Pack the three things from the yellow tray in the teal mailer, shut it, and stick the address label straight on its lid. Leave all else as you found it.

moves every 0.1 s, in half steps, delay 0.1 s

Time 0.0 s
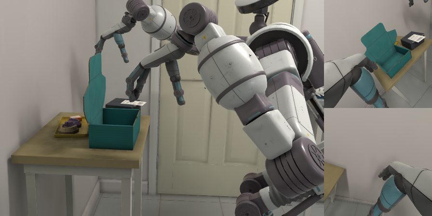C515 R443555670500600500405500531119t521486652i530630654m506630655e541541742 L498562510499600500595501469119t521513652i530370654m506370654e583589452

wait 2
R500502498498500500500
R501504496496500499500
R504506491493500498500e503498503
R505508486491498498500e503494503
R506508482487498497500e508494508
R508510482483500496500e508498508
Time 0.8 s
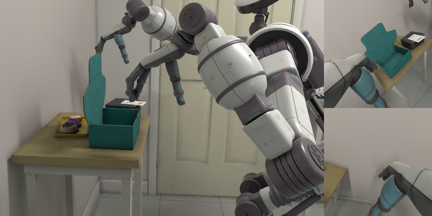C515 R444556668501600495405503531119t521486652i530630654m506630655e541541743 L498562510499600500595501469119t521513652i530370654m506370654e583589452

R509510477480500495500e511498512
R510514473478500493500e511498512
R513512468474500494500e511496512
R516512467471500493500e514498515
R518510465468502489500e517498516
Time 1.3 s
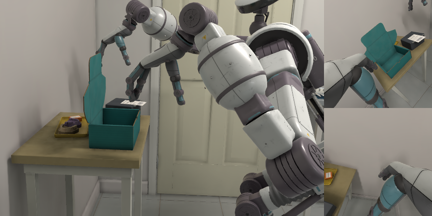C515 R446559661506597478405512530119t521486652i530630654m506630655e544540745 L498562510499600500595501469119t521513652i530370654m506370654e583589452

R519506462464504488500e516496515
R523504459462506487500e519498518
R525502459459508484500e519498518
R525496459454510481500e521498519
R523490459451512479500e524496521
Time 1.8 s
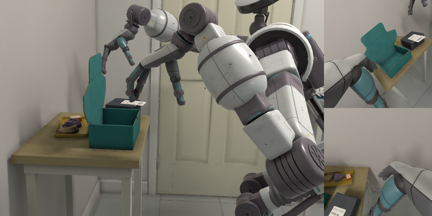C515 R453560648515582445410534526119t521486652i530630654m506630655e549538750 L498562510499600500595501469119t521513652i530370654m506370654e583589452

R523484461449514478500e524496521
R522476466448518474500e526496522
R519468470446520472500e529496524
R513462476443524469500e528496522
R508456483442526465500e531498523
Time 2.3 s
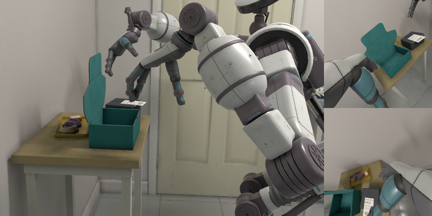C515 R458552638517545412423562517119t521486652i530630654m506630655e555537756 L498562510499600500595501469119t521513652i530370654m506370654e583589452

R502452491439528462500e533498525
R492450502438532460500e533500525
R483448515437534456500e533498523
R476446527437536454500e532496521
R467450541436538452500e537496524
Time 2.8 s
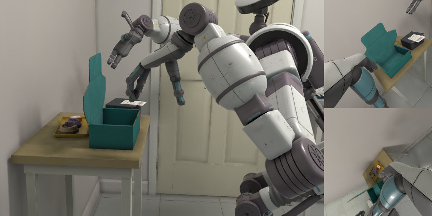C515 R455537637496489401452588492119t521486652i530630654m506630655e563536761 L498562510499600500595501469119t521513652i530370654m506370654e583589452

R460458555436540450500e537500524
R452468572435542446500e536498522
R449478583434544444500e536494520
R444486590432546443500e533498518
R440500583427546440500e519502510
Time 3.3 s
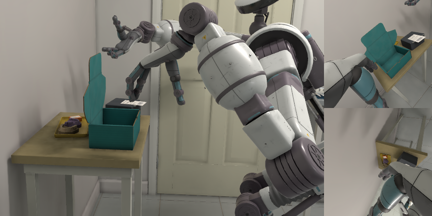C515 R442526656447451431484586451119t521486652i530630654m506630654e572535767 L498562510499600500595501469119t521513652i530370654m506370654e583589452

R437504555423544439500e495504497
R441504513423540441500e471506485
R450506475426534444500e450514471
R460506454427530448500e442516465
R470512446426526451500e441516463
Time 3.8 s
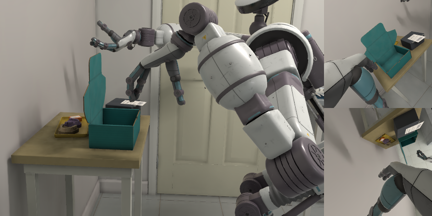C515 R425528665408463490494542409119t521486652i530630654m506630654e565537762 L498562510499600500595501469119t521513652i530370654m506370654e583588452

R477518442426526453500e438518458
R485524442428526452500e442520459
R494530444428526452500e444520456
R503534456428526452500e453514460
R509538485432532449500e468504473
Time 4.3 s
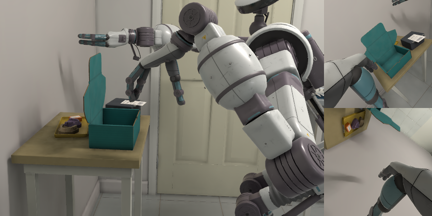C515 R420535654402506521479488403119t521486652i530630654m506630654e553541754 L498562510499600500595501469119t521513652i530370654m506370654e583589452

R511536528442534449500e492488494
R515528560453532454500e513472511
R520522580463530458500e526468522
R527516582467528461500e531468525
R532516577470528462500e536466528
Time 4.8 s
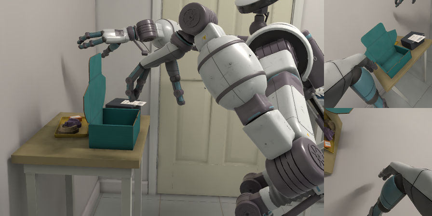C515 R425546662424557531442461428119t521486652i530630654m506630654e552537753 L498562510499600500595501469119t521513652i530370654m506370654e583589452

R535512567473526466500e533466523
R540510562475524465500e532466521
R543508555475522467500e532472521
R543504549476522469500e532470519
R544502543476520471500e526476514
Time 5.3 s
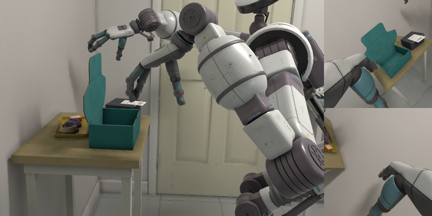C515 R437551681455585526416469456119t521486652i530630654m506630654e563528760 L498562510499600500595501469119t521513652i530370654m506370654e583589452

R545500538479520472500e526478514
R545500532481518474500e526480514
R544498526482516476500e524484513
R541496523482514478500e521482509
R538496519484512479500e521482509
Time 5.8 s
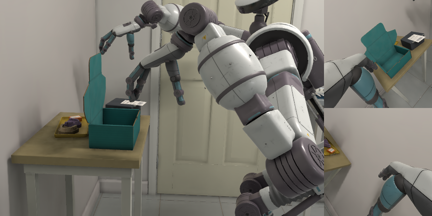C515 R450551689479597514405483475119t521486652i530630654m506630654e570524764 L498562510499600500595501469119t521513652i530370654m506370654e583589452

R535494516487512483500
R534496512488510484500
R530494511490508486500
R525494510491506488500e512488505
R520496505493506489500
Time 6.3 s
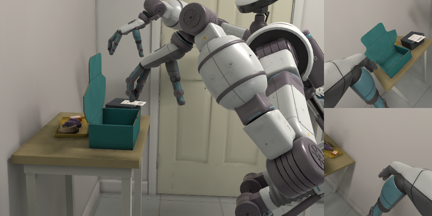C515 R459550692493600505401494484119t521486652i530630654m506630654e574522766 L498562510499600500595501469119t521513652i530370654m506370654e583588452

R516496504494504491500
R511496503496502493500
R507498502
hold
hold
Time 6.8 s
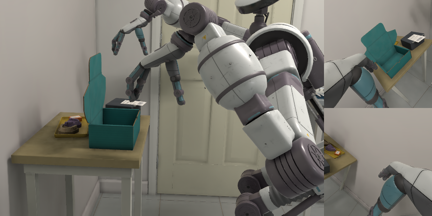C515 R463549693500600500401500487119t521486652i530630654m506630654e576521767 L498562510499600500595501469119t521513652i530370654m506370654e583589452

R500500500
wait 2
B498503505
B493510515
B487518528
B481525539
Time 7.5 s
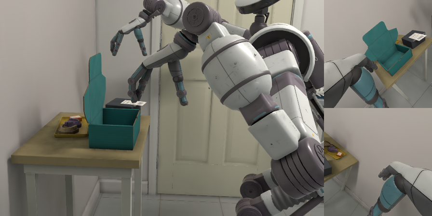C515 R461550687500600500401500485119t521486652i530630654m506630654e574521764 L501562505499600499596501472119t521513652i530370654m506370654e586589449

B477529547
B475532550
R502500501500502500500 B475531550
B477528545
B482523538
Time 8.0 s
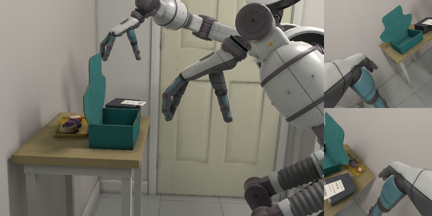C515 R458549632500600500405500467119t521486652i530630654m506630654e552521728 L530562461499600500600501490119t521513652i530370654m506370654e625589422

R499500504 B487517527
B493509515
hold
hold
hold
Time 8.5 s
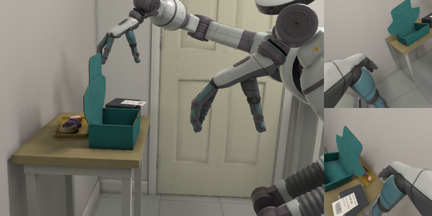C515 R458549617500600501407500463119t521486652i530630654m506630654e548521718 L540562450499600500600501495119t521514652i530370654m506370654e637589416

hold
hold
hold
hold
hold
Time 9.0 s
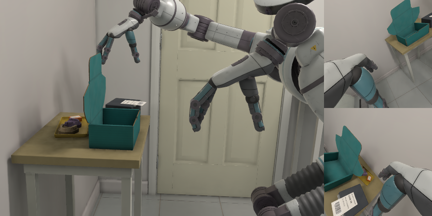C515 R458549618500600500407500463119t521486652i530630654m506630654e548521718 L540562450499600500600501495119t521514652i530370654m506370654e637589416

hold
hold
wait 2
L497500503
L495500503500502500500
L491500506502504500500e489504499
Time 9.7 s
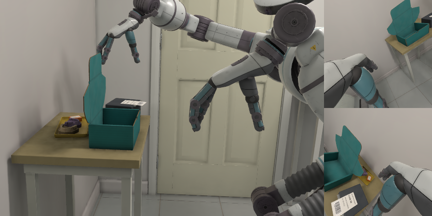C515 R458549618500600500407500463119t521486652i530630654m506630654e548521718 L539562450499600500600501495119t521514652i530370654m506370654e636589416

L489502507502504501500e486506501
L486502510502506501500e484506502
L483500513502506501500e482502501
L481500513502508501500e479502499
L479502516502508501500e477506500
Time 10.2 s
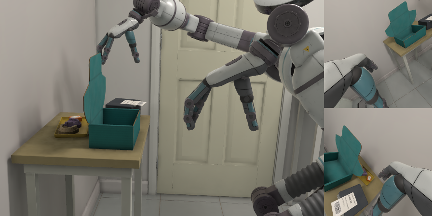C515 R458549618500600500407500463119t521486652i530630654m506630654e548521718 L536562453498600501600502491119t521514652i530370654m506370654e633589416

L478500518504508501500e473504499
L474498519504510501500e469502500
L472500521504512501500e469502500
L469498524502512501500e467500498
L469498526502512501500e465500499
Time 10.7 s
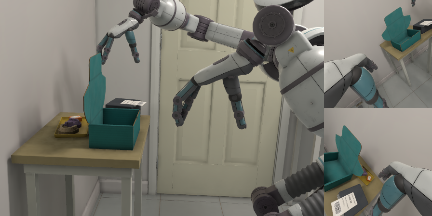C515 R458549618500600500407500463119t521486652i530630654m506630654e548521718 L530562458498600505598503482119t521514652i530370654m506370654e626590416

L468498527504512501500e463500499
L466498529504514501500e463500499
L466496529503514503500e461496500
L465494532503514503500e459496500
L465494534502514501500e457494501
